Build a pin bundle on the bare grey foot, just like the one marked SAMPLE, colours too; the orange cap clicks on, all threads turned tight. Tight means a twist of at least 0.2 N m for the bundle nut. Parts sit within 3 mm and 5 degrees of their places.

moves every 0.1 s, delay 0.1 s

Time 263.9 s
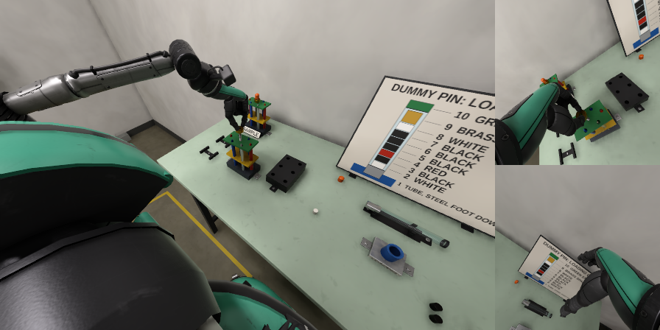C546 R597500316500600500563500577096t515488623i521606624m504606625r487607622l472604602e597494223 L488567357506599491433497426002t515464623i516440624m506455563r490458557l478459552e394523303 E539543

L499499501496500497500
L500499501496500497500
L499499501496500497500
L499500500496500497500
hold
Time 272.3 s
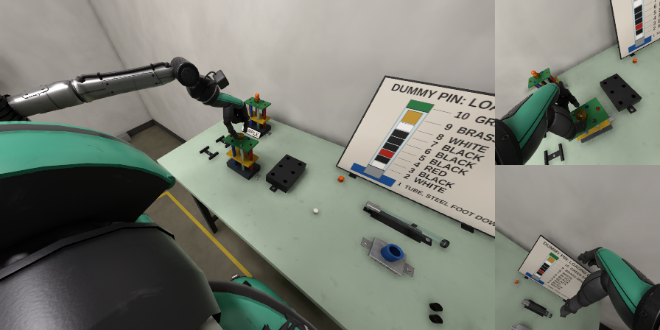C546 R597500316500600500563500577096t515488623i521606624m504606625r487607622l472604602e597494223 L488574357514597479432493427018t515474624i515427625m507456567r490460561l478460554e394523303 E539543

Lm500500502r500500502l500500502
Lm500500502r500500502
Lr500500502l500500502
Lr500500502l500500502
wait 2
L500500499502500501500
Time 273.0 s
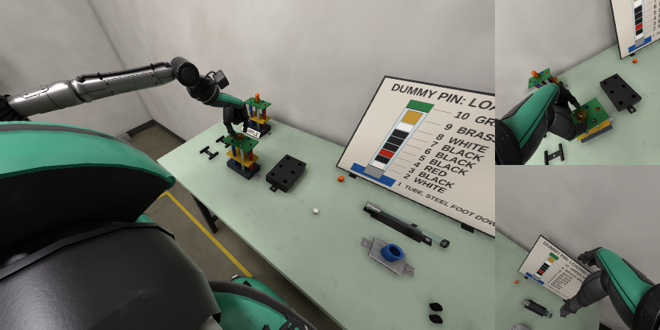C546 R597500316500600500563500577096t515488623i521606624m504606625r487607622l472604602e597494223 L488574357514597479432493427018t515476624i515430625m507457573r490460566l478461559e394523303 E539543

L500501499504500502500
L500501499505500503500
L500501499505500503500
L501501499505500503500
L501501499505500503500
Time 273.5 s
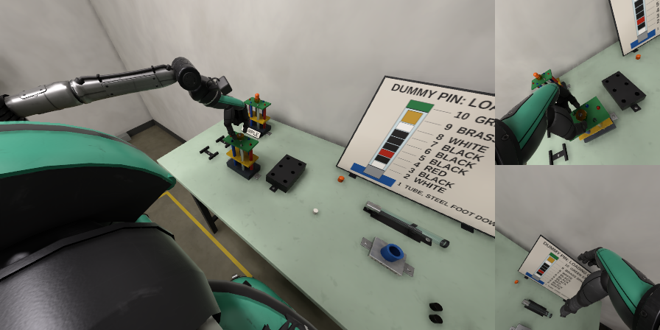C546 R597500316500600500563500577096t515488623i521606624m504606625r487607622l472604602e597494223 L488574357510599486433496426018t515476624i515430625m507457573r490460566l478461559e394522303 E539543

L501502498505500503500
L500502498505500503500
L500501499505500504500
L501501499505500504500
L501502499504500503500
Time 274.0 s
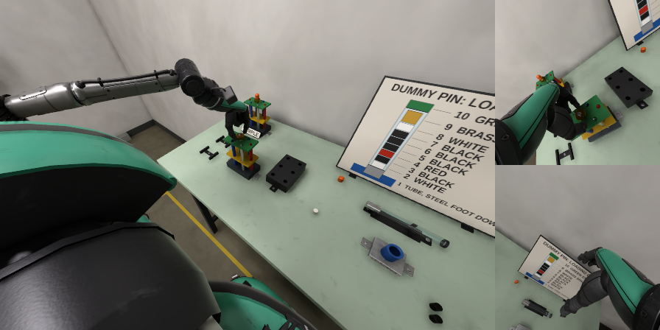C546 R597500316500600500563500577096t515488623i521606624m504606625r487607622l472604602e597494223 L488575357503600495433499426018t515476624i515430625m507457573r490460566l478461559e394522303 E539543

L501502499504500503500
hold
hold
hold
Lt500496500i500504500
hold
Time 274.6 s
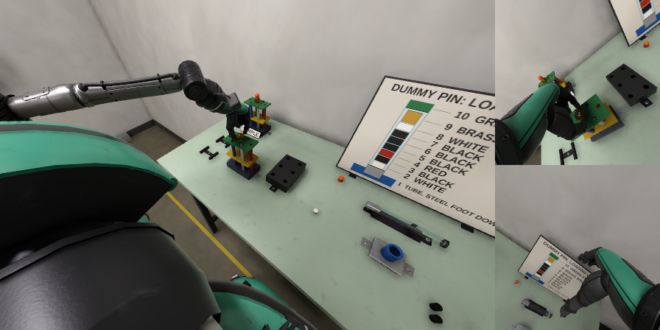C546 R597500316500600500563500577096t515488623i521606624m504606625r487607622l472604602e597494223 L488576357500600500433500426017t515476624i515431625m507457573r490460566l478461559e394522303 E539543

Lt500496500i500504500
Lt500496500i500504500
Lt500496500i500504500
Lt500500499i500501500
Lt501496499i501504499r500500499l501500499
Lt501492498i502508498m500500497r500500497l501500497
Li501508498
Lm500500497r500500497
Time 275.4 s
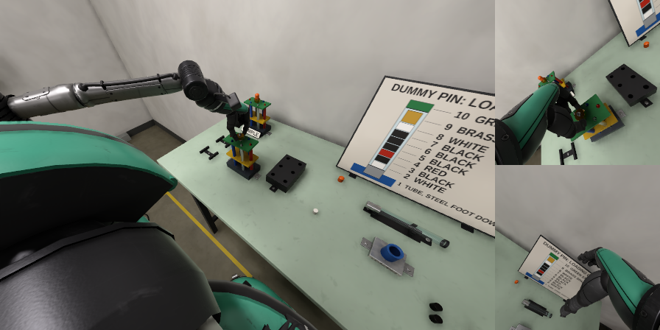C546 R597500316500600500563500577096t515488623i521606624m504606625r487607622l472604602e597494223 L488576357500600500433500426011t515471624i516435625m507456572r490460564l479460558e394522303 E539543

Lt500492498m500500497r500500497l500500498
Li501508498m500500497l500500498
Lm500500497r500500497l500499498
Lm500500497r500500497l501499498
hold
